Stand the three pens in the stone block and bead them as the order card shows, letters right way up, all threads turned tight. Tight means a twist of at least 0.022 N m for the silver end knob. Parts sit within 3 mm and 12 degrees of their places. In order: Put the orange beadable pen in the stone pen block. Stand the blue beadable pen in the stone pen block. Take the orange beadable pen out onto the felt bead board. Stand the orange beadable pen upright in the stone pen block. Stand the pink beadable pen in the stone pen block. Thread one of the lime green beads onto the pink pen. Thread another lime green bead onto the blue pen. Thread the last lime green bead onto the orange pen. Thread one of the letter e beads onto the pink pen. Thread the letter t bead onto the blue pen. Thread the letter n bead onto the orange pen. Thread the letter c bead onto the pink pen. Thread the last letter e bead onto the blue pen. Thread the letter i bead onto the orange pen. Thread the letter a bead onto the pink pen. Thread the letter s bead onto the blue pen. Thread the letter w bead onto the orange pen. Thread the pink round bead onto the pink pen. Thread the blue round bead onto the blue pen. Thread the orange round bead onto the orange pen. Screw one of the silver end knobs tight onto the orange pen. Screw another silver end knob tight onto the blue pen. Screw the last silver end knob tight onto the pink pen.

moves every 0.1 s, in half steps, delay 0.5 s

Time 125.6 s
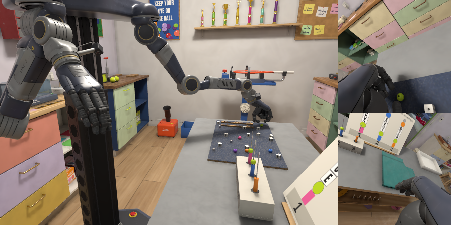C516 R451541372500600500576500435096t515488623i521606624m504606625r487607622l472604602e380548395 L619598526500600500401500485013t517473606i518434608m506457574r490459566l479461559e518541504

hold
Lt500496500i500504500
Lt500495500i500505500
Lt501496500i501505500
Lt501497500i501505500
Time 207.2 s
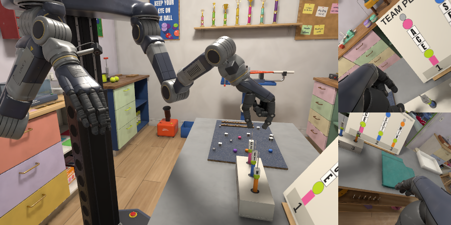C516 R451542372500600500576500435096t515488623i521606624m504606625r487607622l472604602e380548396 L562553400500600500402500520013t515473625i515434626m507456574r490460566l479461559e502540466

L539520597501502498500
L539522597
L539524595500502500500
L539526595
L539528595
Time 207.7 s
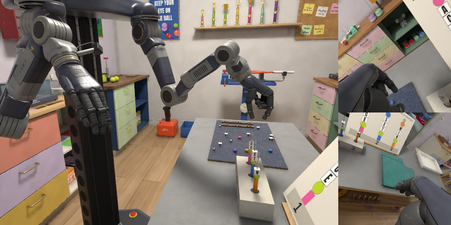C516 R451541372500600500576500435096t515488623i521606624m504606625r487607622l472604602e380548396 L573556427500600499402500522013t515473625i515434626m507456574r490460566l479461559e501547479

L537530594500502500500
L537530594
L539530595
L539530595501502498500
L537530594
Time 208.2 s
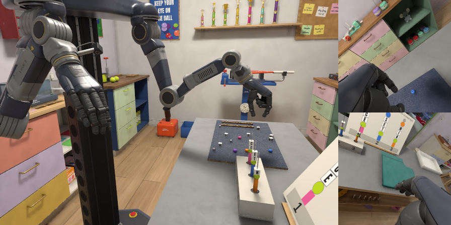C516 R451541372500600500576500435096t515488623i521606624m504606625r487607622l472604602e380548396 L584562453500600500403500524013t515473625i515434626m507456574r490460566l479461559e499551489

L537528594
L538530592500502500500
L536532591
L533538583
L528544571501500498500
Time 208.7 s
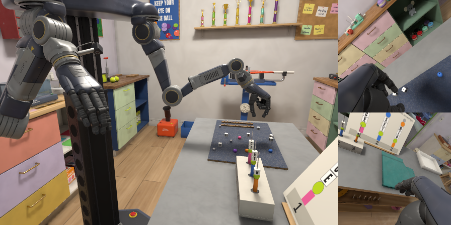C516 R451541372500600500576500435096t515488623i521606624m504606625r487607622l472604602e380548396 L595571479500600500403500526013t515473625i515434626m507456574r490460566l479461559e501551495

L520546556501502498500
L514544539
L508536524
L502524513
L501514507
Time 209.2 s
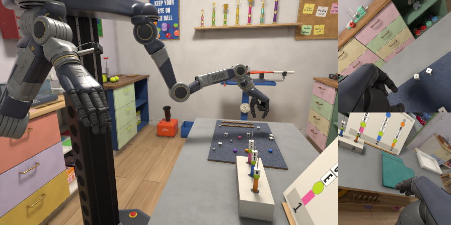C516 R451541372500600500576500435096t515488623i521606624m504606625r487607622l472604602e380548396 L606581504499600499404499527013t515473625i515434626m507456574r490460566l479461559e508548501

L498506504
L499502502
hold
hold
hold
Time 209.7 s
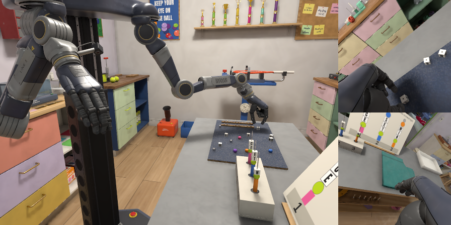C516 R451541372500600500576500435096t515488623i521606624m504606625r487607622l472604602e380548396 L610592514500600500404500528013t515473625i515434626m507456574r490460566l479461559e511546504

hold
hold
L495498497
hold
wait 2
L501504498500498500500
